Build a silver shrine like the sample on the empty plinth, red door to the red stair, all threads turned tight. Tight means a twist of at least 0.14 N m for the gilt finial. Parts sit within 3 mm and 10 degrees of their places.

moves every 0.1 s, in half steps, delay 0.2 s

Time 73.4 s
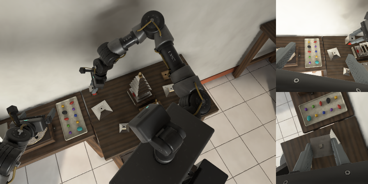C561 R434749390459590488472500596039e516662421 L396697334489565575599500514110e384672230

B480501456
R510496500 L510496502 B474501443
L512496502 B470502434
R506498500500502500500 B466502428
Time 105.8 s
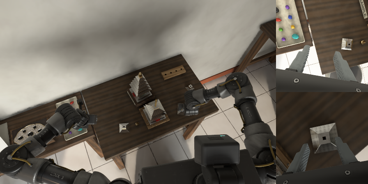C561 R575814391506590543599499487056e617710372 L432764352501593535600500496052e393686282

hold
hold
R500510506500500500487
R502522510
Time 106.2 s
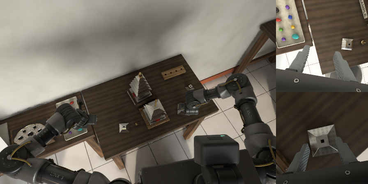C561 R575815392506590543599500487056e617711372 L432764352501593535600500496052e393686282

R502534510
R500536508500500502500e508532492
R500534506e512536490
R502526504e512530490
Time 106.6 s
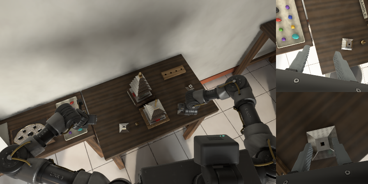C561 R576819393506590543599499487043e617713371 L432764352501593535600500496052e393686282

R502514500e508518494
hold
hold
hold
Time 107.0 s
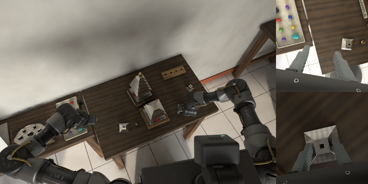C561 R576824394506590543599500487043e619719369 L432764352501594535600500496052e393687282

hold
R500500500500500500460
R500500500500500500460
R500500500500500500460
R500500500500498500464
hold
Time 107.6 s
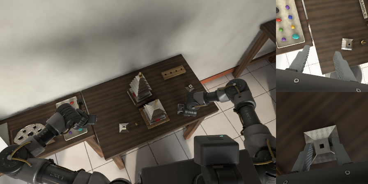C561 R576824394506590543599500487030e619719369 L432764352501593535600500496052e393687282

hold
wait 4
R500488500
R500476498
R496460496
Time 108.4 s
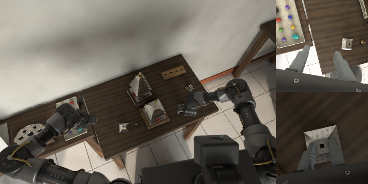C561 R576824394505590543599500488029e619719369 L432764352501593535600500496052e393687282

R490450490500498500500
R478436482500492500500
R469428471500488500500
R459416461500484500500e474442513
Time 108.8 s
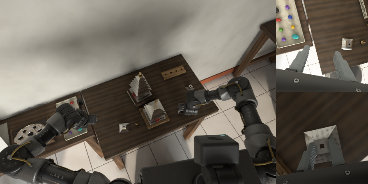C561 R574815393504590543599501489029e620713371 L432764352501594535600500496052e393687282

R453404455500482500500
R449398451500480498500
R447398451500480498500e436404509
R445394451500478500500e428380501
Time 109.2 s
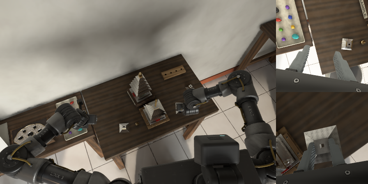C561 R567800386500590544600501499029e616704373 L432764352501594535600500496052e393687282

R445394451500478500500e426370491
R441400453500478498500e432388483
R431404463500476498500e436394475
R418424476498474500500e443410471
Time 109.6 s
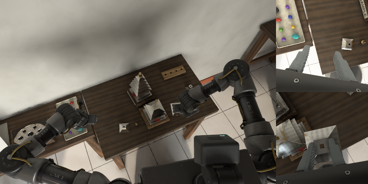C561 R557780376493590544599501513029e603683373 L432764352501594535600500496052e393687282

R412442490498474500500
R416462502500478500500
R428478511500482500500
R448490511500486502500
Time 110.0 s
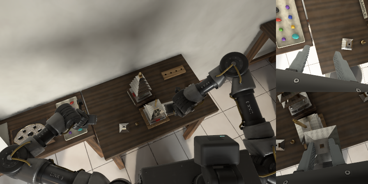C561 R539763371486590541595500532029e590664367 L432764352501593535600500496052e393686282

R468494507500490502500
R486496504
hold
R500500500
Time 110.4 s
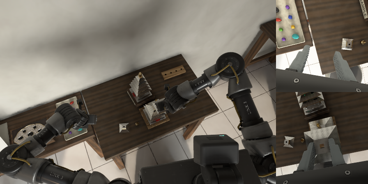C561 R530761373482590540592500540029e588665367 L432764352501594535600500496052e393686282

hold
hold
R496500510
R492500522
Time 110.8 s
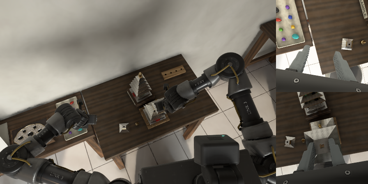C561 R529761373482590540592500540029e588665367 L432764352501593535600500496052e393686282

R485502538
R479504548
R479506548
R481508538
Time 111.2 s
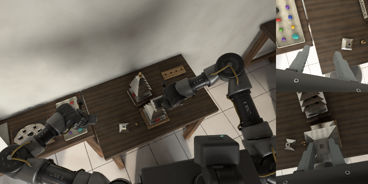C561 R527761378482590540592500540029e588666367 L432764352501593536600500496052e393686282

R490510522
R496514508
R500518502e494508500
R500520500
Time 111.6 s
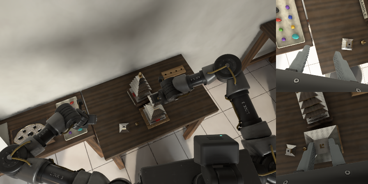C561 R524764385482590540592500540029e588670368 L432764352501593535600500496052e393686282

R500520500
R500522498
R502526500
R502534500
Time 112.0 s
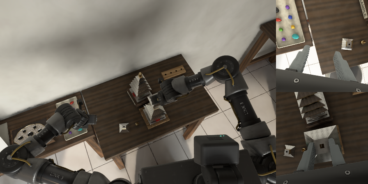C561 R524768385482590540592500540029e587672368 L432764352501593535600500496052e393687282

R500550500
R500562500
R500564500
R500558500
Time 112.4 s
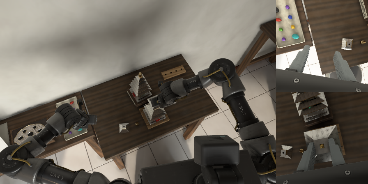C561 R524778385482590540592500540029e585680369 L432764352501593535600500496052e393687282

R500544500
R500528500
R500518500
R500512500
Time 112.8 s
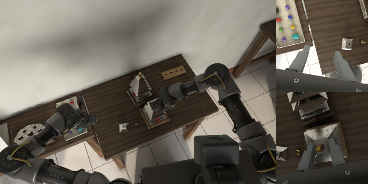C561 R524787385482590540592500540029e584687370 L432764352501593535600500496052e393687282

hold
hold
R500502500500500500515
hold
hold
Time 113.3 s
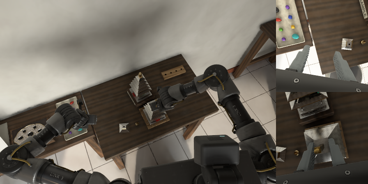C561 R524788385482590540592500540029e584689370 L432764352501593535600500496052e393687282

hold
hold
hold
hold
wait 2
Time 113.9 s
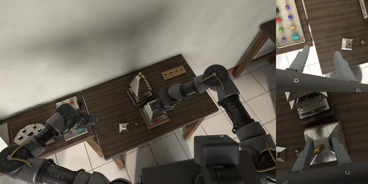C561 R524789385482590540592500540044e584689370 L432764352501593535600500496052e393687282

R502500500
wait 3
R504492492 L508508500500498500500
R508480482 L516518502
R513466470e500464498 L530534505500498500500
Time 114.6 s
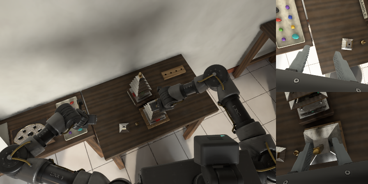C561 R524789385482590540592500540044e584689370 L432764352501593535600500496052e393687282

R521460462 L540546509500498500500
R541460461 L554564509498496500500
R563462463498500498500 L564578511498494500500e530530577
R589468468 L574588513498494500500
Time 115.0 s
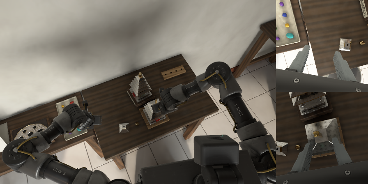C561 R527782379482590540592500540044e585683370 L439772353501594535600500498052e394689288

R607470468496502498500 L580592516498494500500
R623472472 L582596514496494500500
R624472478 L580594514498494500500
R626474492496500498500e624470498 L574590511498494500500
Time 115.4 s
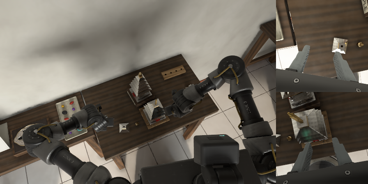C561 R548775372483591539592500540044e601675372 L455792356499595533600500503052e405700309

R628478505496502498500 L568582511
R628482519496502498500 L558570509498496500500
R628486527496502498500 L548556507e547540535
R625486532 L534538507500498500500
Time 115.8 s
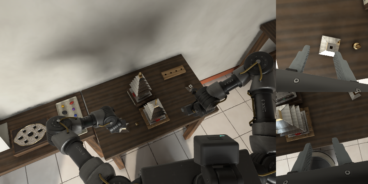C561 R570770371484591538592500539044e620671371 L467807358498595531600500505052e415711318

R625486532496502498500 L522524502500498500500
R623486530e660526419 L510512500
R621486532498502498500
R615488530498500498500
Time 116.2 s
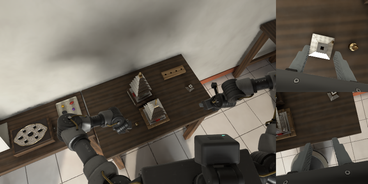C561 R599767378485592535592500538044e663673357 L474815359497595530600500508052e423718324

R607488530498500498500
R590490524498502498500
R572492519498502498500
R550494513
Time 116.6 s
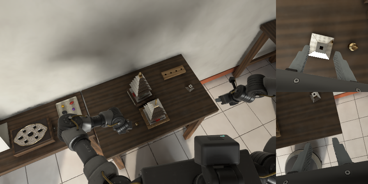C561 R618765384486593534593500538044e680677344 L474815359497595531600500508052e423718324

R534496511
R516498506500500500500
hold
hold
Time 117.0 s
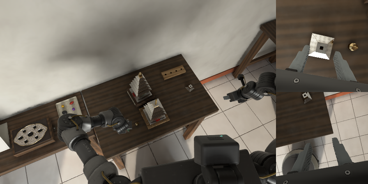C561 R628764386487593533593500537044e688679335 L474815359498595531600500507052e422718324

hold
hold
L500510502500500500487
L500522506
L500534508
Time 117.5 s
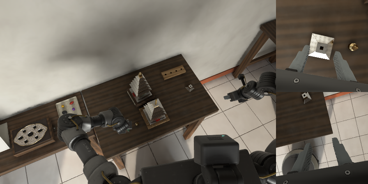C561 R628764386487593533593500537044e688679335 L474815359498595531600500507052e423718324

L500536506
L500532504
L500526500
L500516500
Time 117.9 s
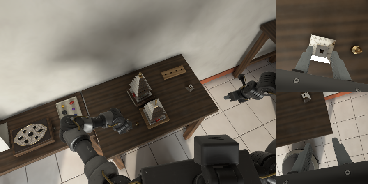C561 R628764386487593533593500537044e688679335 L474821361497595530600500507039e424721324

hold
hold
hold
L500500498500500500461
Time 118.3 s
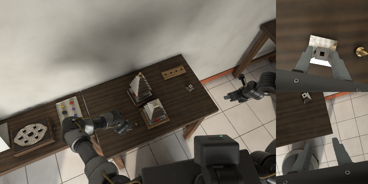C561 R628764386487593533593500537044e688679335 L474824361497595531600500507039e424724323

hold
hold
hold
hold
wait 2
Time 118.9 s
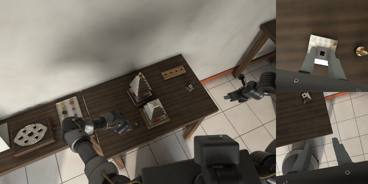C561 R628764386487593533593500537044e688679335 L474824361497595531600500508025e424724323

hold
L500488500
L500476500
L504460502
L510450504500498500500
L524436508500496500500
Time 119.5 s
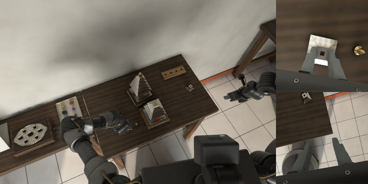C561 R628764386487593533593500537044e688679335 L474821361498595531600500508025e424723323

L536428511500494500500
L550414513500492500500e543442553
L556406515500490502500e555432561
L560394517500488502500e569414565
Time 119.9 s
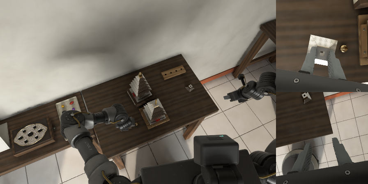C561 R628764386487593533593500537044e688679335 L479808362497595531599500510025e426716327

L562394517498488500500e575390561
L562392517498490500500e587362558
L560394515498490502500e587364542
L560392515500488502500e586368526
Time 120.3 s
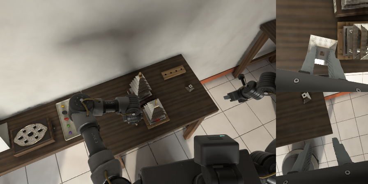C561 R628764386487593533593500537044e688679335 L491788366495595531598499518025e438700339

L562394517500488500500e582380512
L570400519500488500500e582392504
L578414520500486500500e592406500
L588444524500484500500e602438504
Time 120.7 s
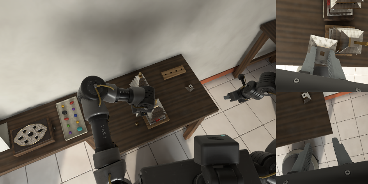C561 R628764386487593533593500537044e688679335 L505765369492595530596500526025e459668345

L590476526500484500500e602474508
L580506522500486500500
L562518517500490500500
R498498500 L542522511500492498500
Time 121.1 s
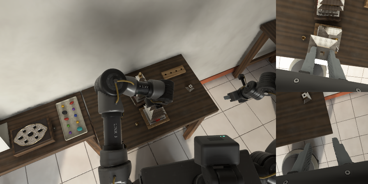C561 R628764386487593533593500537044e688679335 L520757373489595529593500536025e474661346

L526516507
L510508502
L504502500
hold
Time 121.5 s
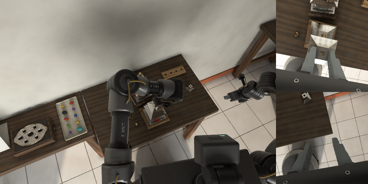C561 R628764386487593533593500537044e688679335 L528761376488595528592500540025e485665348

hold
hold
L494500510
L488502524
L481504536
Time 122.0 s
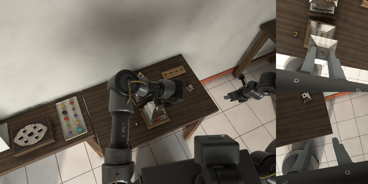C561 R628764386487593533593500537044e688679335 L529761376488595528592500540025e485665348

R500500500 L479506542502498500500
L483510534
L490516520
L496520508
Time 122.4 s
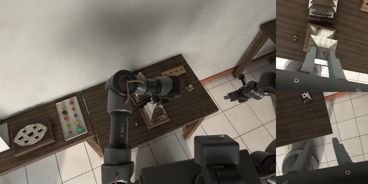C561 R628764386487593533593500537044e688679335 L525762383488595528591500541025e483667348

L500520502
L500520500
L500520500
L500526498
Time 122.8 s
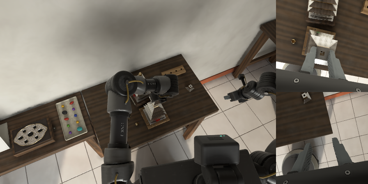C561 R628764386487593533593500537044e688679335 L524766385488595529591500541025e483669349

L500532498
L498544500
L500552500
L500546500
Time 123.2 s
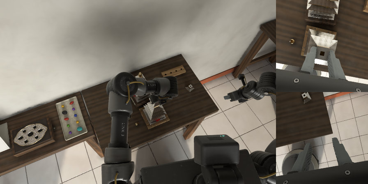C561 R628764386487593533593500537044e688679335 L524771384487595529591500541025e484673350

L500534500e508518502
L498520500
L498514498
hold
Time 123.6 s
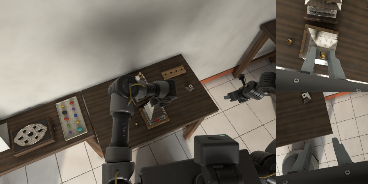C561 R628764386487593533593500537044e688679335 L524780385488595529591500541025e485680351

hold
L500502500498500502515
hold
L500502500500500500500
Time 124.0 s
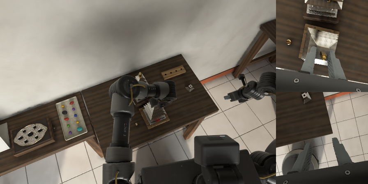C561 R628764386487593533593500537044e688679335 L524782384487595529591500541025e486681351

hold
hold
hold
R494506506500500500504 L500488496
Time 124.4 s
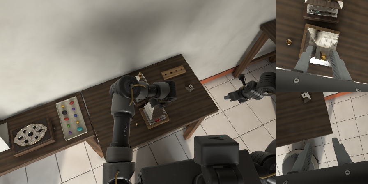C561 R628764386487593533593500537044e688679335 L524782385487595528591500541040e486681351

R488516516500498500500 L502474492
R479528528500496500500e475502532 L506454486
R471540539500494500500e467506541 L508440484
R461552553502492500500e453516555 L506428484500502500500
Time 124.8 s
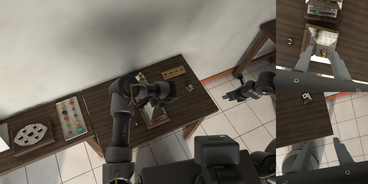C561 R626767389486593533592500538048e685680338 L525777383487595529591500541040e485677350

R455566561502490500500e445528561 L498426486500506500500
R449574571502488500500 L462442479500510500500
R444578577502488502500 L420462474500512502500
R440580579502488502500 L389484468500514500500
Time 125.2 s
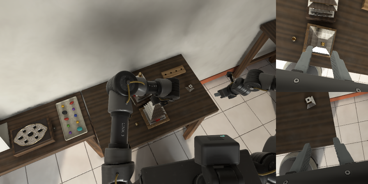C561 R619777399485593533590500543048e678682347 L525765380488595529592500538040e484669349

R438580579502488500500 L375496464502516500500
R438580579502488500500 L371502459502516500500e369492463
R440580579502488500500 L373500459502516502500e367494453
R447576575502488502500 L375498460500516500500e365496439
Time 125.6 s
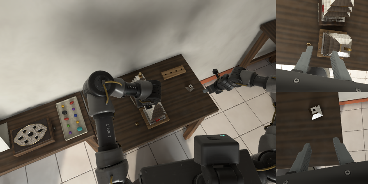C561 R607794415482593531586500551048e663692359 L504762374491594532596500529040e463663345

R453570567502490502500 L375500460500516500500
R459558557502492500500 L375502460500516500500
R465546545502494500500 L375500462502516502500
R475530534502494500500 L375502462502516502500
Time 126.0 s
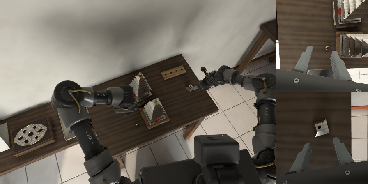C561 R596810431478593530582500558048e639708368 L475762365495594534599500516040e429664329

R486522520 L375504460502516500500e377546372
R494510510 L383506462502516500500e393552368
R500504502502500500500 L391508464502514500500e415546372
R500498502 L407508470502512500500
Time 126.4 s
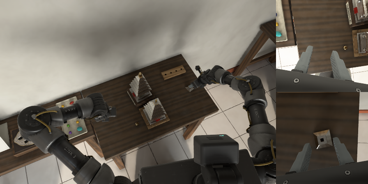C561 R592815435478593530580500560048e631713369 L450762357498594535600500505040e404672304

L424506477500510502500
L448504485500508502500
L466504491
L484502496500502500500
